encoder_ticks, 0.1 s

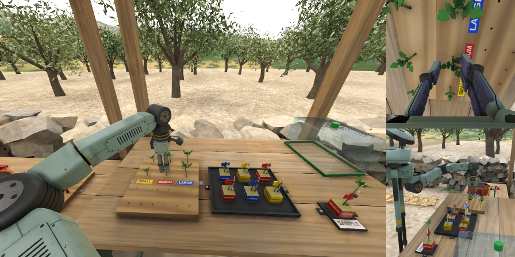R joints -45 105 77 102 72 99 48, 700 -73 63, 0 0 -100, -95 32 0, 37. Torso joints 607. Base. Camera 242 -32 478, 83 -32 -46, -35 -94 0
1541,3243,2920,3206,2872,3179,2600,37,607,0,0,2048

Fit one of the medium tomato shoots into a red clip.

1542,3250,2913,3199,2865,3185,2602,37,607,0,0,2048
